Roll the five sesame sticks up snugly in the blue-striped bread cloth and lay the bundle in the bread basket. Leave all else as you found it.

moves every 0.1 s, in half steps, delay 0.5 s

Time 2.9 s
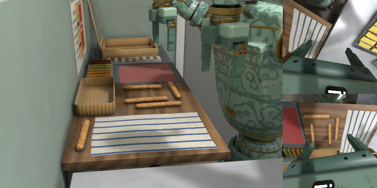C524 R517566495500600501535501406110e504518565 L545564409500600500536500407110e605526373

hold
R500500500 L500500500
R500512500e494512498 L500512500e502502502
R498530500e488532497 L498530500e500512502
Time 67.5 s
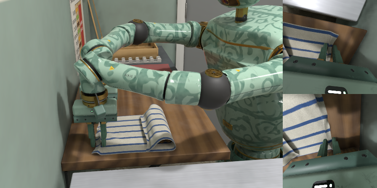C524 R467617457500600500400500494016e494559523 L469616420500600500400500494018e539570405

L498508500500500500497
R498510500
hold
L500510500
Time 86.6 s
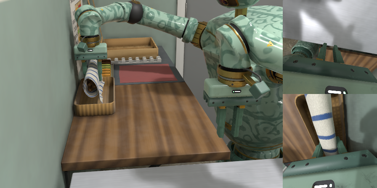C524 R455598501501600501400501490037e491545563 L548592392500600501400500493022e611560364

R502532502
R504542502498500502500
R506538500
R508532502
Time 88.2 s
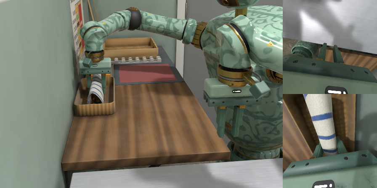C524 R458611501500600500400499490037e489552566 L548592392500600501400500493022e611560364

R500500502
R502502502
R502504502
R502504500
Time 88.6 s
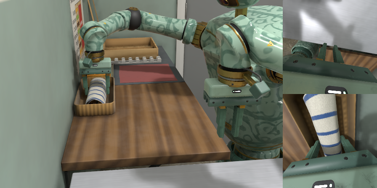C524 R458611501500600500400500490066e489552566 L548592392500600501400500493022e611560364

R504506500
R504506500
R504504502
R504504502
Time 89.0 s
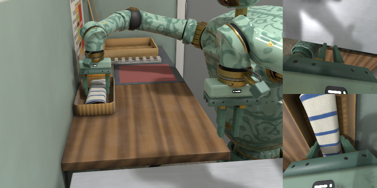C524 R458612501500600500400499490066e489553566 L548592392500600501400500493022e611560364

R504504502
hold
hold
hold
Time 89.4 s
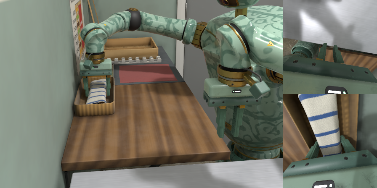C524 R458613501499600500400499490066e489553566 L548592392500600501400500493022e611560364

hold
R500498500500500500507
hold
hold
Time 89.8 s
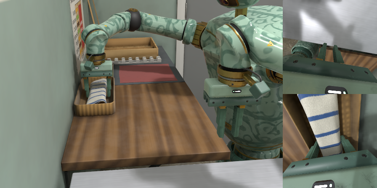C524 R459614501499600500400499490066e489554567 L548592392500600501400500493022e611560364

R502500500
R502490500
R500468500
R500442500
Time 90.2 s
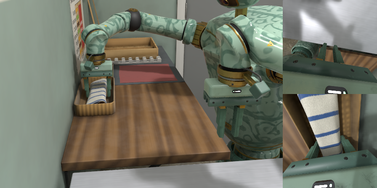C524 R459614501500600500400499490068e489554567 L548592392500600500400500493022e611560364

R500422500
R512414499
R536416498
R562426496500502500500
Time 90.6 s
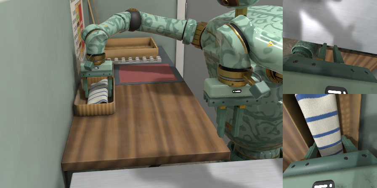C524 R459613501500600500400500490073e489554566 L548592392500600500400500493022e611560364

R582436493
R592446493500502498500
R596448493502504498500
R586454495
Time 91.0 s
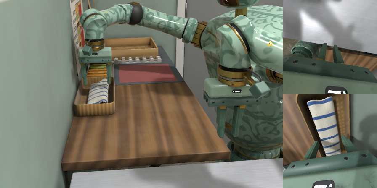C524 R459599501500600500400499490073e491546566 L548592392500600500400500493022e611560364

R568464496500502498500
R544478498500502498500
R522490499
hold
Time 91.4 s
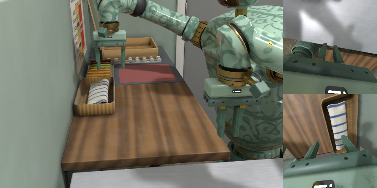C524 R474585500499600499400499492073e495538569 L548592392500600501400500493022e611560364

hold
hold
hold
hold
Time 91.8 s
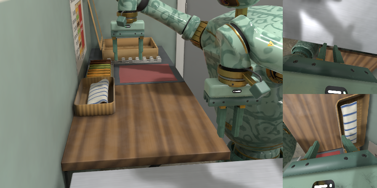C524 R488578498499600500400499494073e497534569 L548592392500600501400500493022e611560364

R500498500
hold
hold
hold
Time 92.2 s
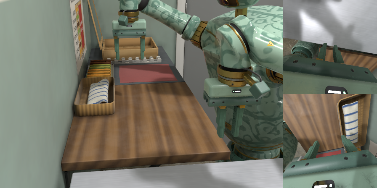C524 R489577498500600500400500494073e497534569 L548592392500600500400500494022e611560364

hold
hold
hold
hold
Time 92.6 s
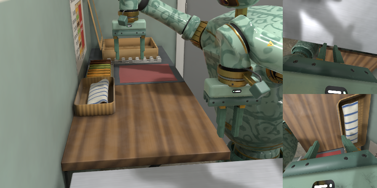C524 R489577498500600500400500494073e497533569 L548592392500600500400500493022e611560364

done
